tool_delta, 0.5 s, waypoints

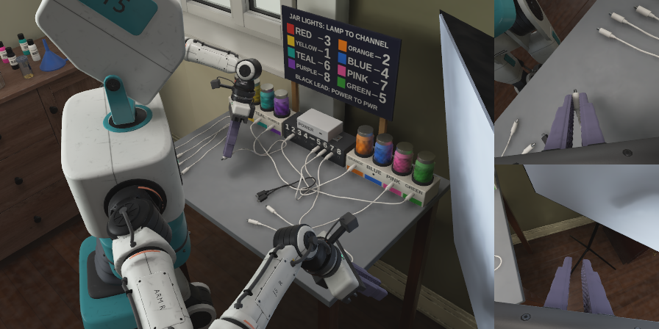R 188 848 632, 62 76 17, 27 0 -96, 17. L -139 918 1213, -33 90 -29, -12 27 96, 10. Base. Camera 1801, -5 62 78, 100 9 0

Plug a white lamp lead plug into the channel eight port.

R500500500 L410482441454477597490
